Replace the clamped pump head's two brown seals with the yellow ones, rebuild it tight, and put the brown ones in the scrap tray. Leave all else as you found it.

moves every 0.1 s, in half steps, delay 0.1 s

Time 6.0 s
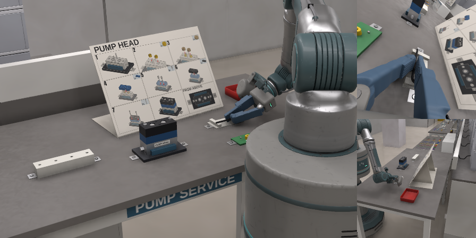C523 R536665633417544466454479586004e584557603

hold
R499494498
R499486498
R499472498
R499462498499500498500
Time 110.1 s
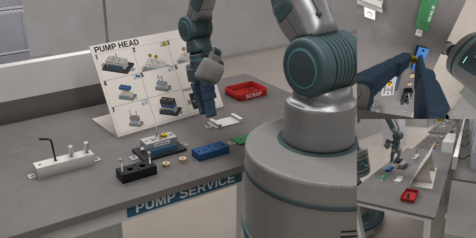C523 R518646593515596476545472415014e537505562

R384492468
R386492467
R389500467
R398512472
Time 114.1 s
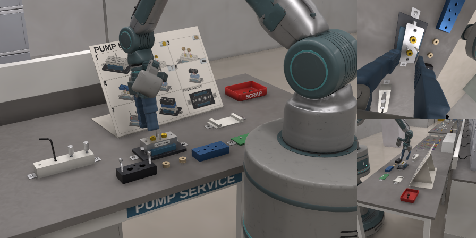C523 R479650583514596475545471416037e516515557

R502498499
hold
R504488495
R509472486503498501500
R516466465504498503500
R528476436504500503500
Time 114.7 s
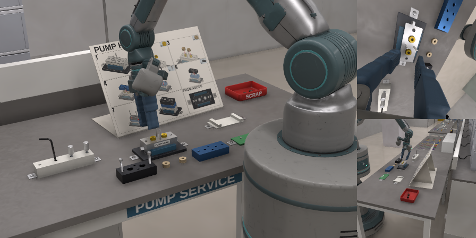C523 R480648582514596475546472416037e517513555

R536492418504500503500
R540508412
R533530429503500501500
R524556454503500501500
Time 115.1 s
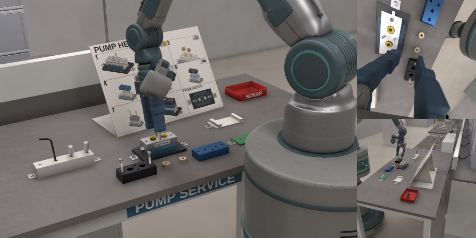C523 R486646568512597478546475415037e520504547

R511568478504500503500
R504562491
R503540496
hold
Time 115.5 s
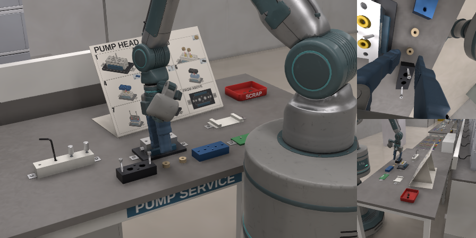C523 R488658561511597480547477415037e515509548

hold
hold
R502498499
R502502499500500500490
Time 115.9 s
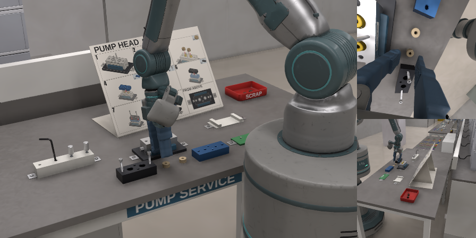C523 R489660561511597480547477415037e514510549

R504522498
R505542497
R503542496
R502526499
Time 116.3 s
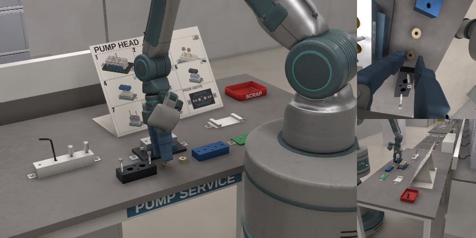C523 R489665561511597480547477415027e512514551

R500512500
R503508501
R501504502
hold
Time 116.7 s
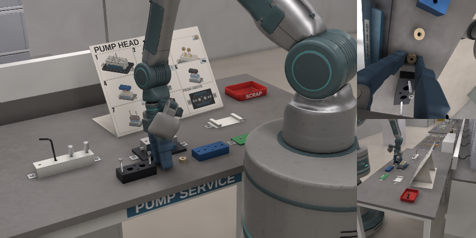C523 R489669561511597480547477415026e509517552

R502500499500500500486
hold
hold
hold
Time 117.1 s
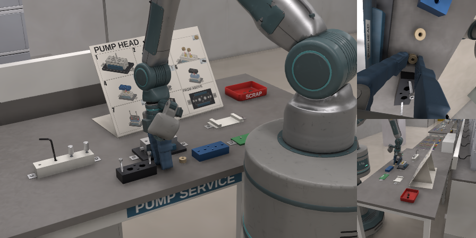C523 R489669562511597480547477414019e509517552

hold
hold
R504478498501500502490
R504456498
R504426498
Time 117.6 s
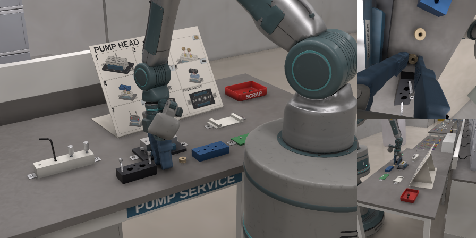C523 R489668561511597480547477415019e510516552

R502410499
R497404508
R494414519499500498500
R483442545
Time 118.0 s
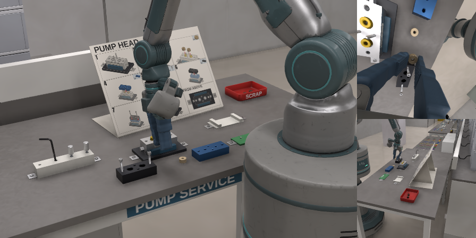C523 R488652562510598481547479414019e518505546

R471470567
R464492584
R464504582
R475518560
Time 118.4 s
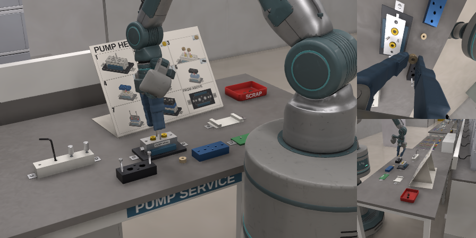C523 R483644574511597480547477415019e520505549

R486526534
R496518513
hold
hold
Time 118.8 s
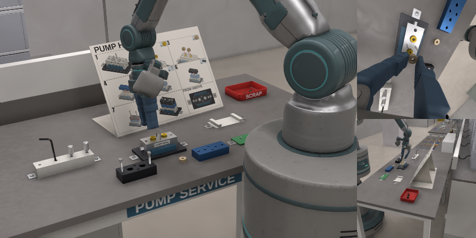C523 R479649583511597480546477414019e517512554

hold
hold
R502522499
R504542498
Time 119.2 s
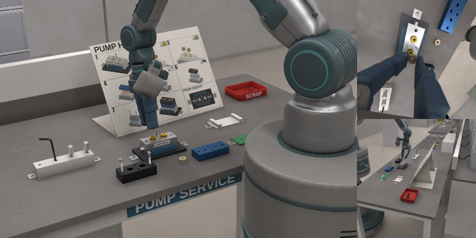C523 R479649583511597480547478414019e517512554

R504542498
R504522498
R504508498
R504506498
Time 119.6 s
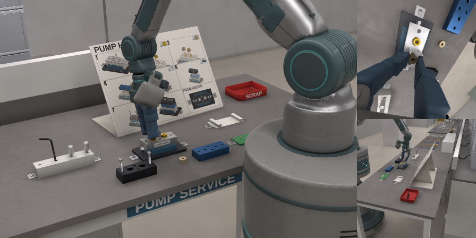C523 R479656583511597480547478414019e514516557

hold
hold
hold
R502498499500500500510
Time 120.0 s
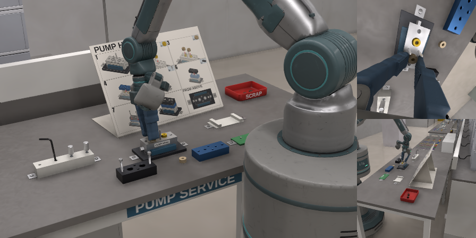C523 R479657583511597480547478414019e514517557

R502498499500500500508
hold
hold
R504496498
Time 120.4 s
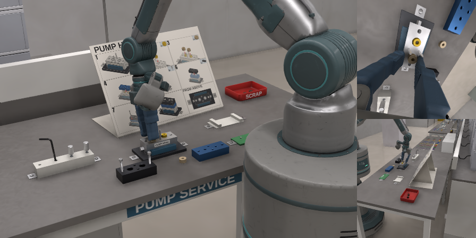C523 R479657583511597480547477414027e514517557

R504490495
R504482495500500500515
R504470495
R504460498
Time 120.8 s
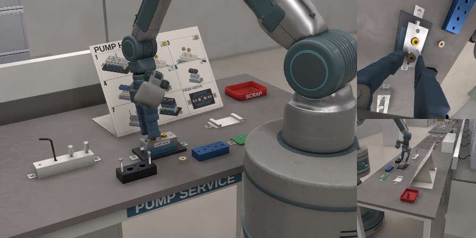C523 R479655583511597480546477414037e514516557

R502460499
R502468499
R502480499
R502490499
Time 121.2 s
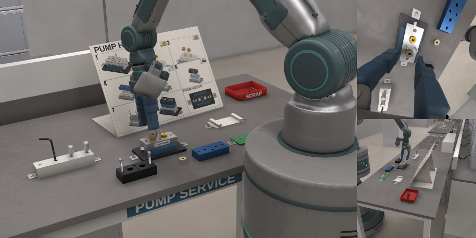C523 R480649582511597480547477414042e517512554

hold
hold
R513484491
R529472483500500500496
R557474466
